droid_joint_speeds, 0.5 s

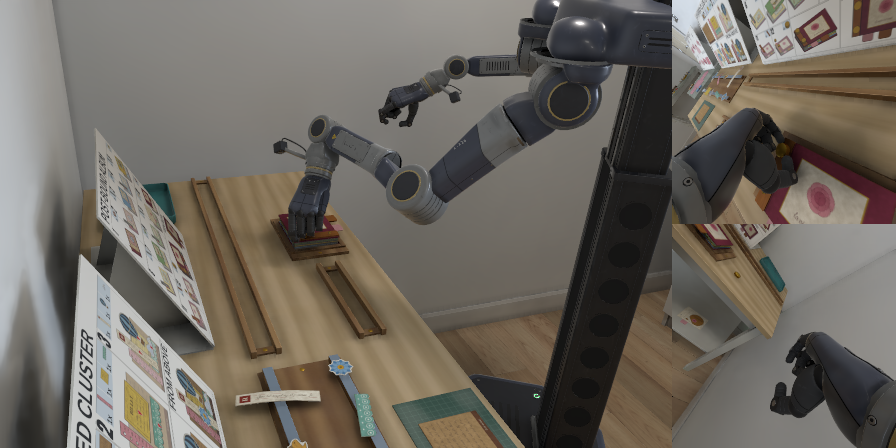R joints 105 75 -101 110 82 -33 -36, 437 -396 141, 33 -17 -93, 83 53 20, 20, tips 16 23 106, 17 72 107, 6 44 74, -10 40 66, -21 39 59. L joints 3 50 -53 59 6 -113 119, 549 147 31, 1 0 -100, -7 -100 0, 12, tips 18 -26 107, 18 -63 108, 6 -43 74, -10 -40 66, -21 -39 59. Torso joints 590. Base. Camera 235 1258 639, 19 -88 -44, -97 -23 4

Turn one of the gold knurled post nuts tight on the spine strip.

[0.00, 0.00, 0.00, 0.00, 0.00, 0.00, 0.00, 0.80, 0.000, 0.000, 0.000, 0.000, 0.000, 0.000, 0.000, 0.000, 0.000, 0.000, 0.000, 0.000, 0.000, 0.000, 0.000, 0.55, -0.20, -0.49, 0.68, -0.09, 0.49, -0.94, 1.00, 0.000, -0.016, -0.006, 0.004, 0.014, -0.007, 0.000, 0.000, -0.006, 0.000, 0.000, -0.005, 0.000, 0.000, -0.006, 0.001, 0.000, 0.000, 0.000]
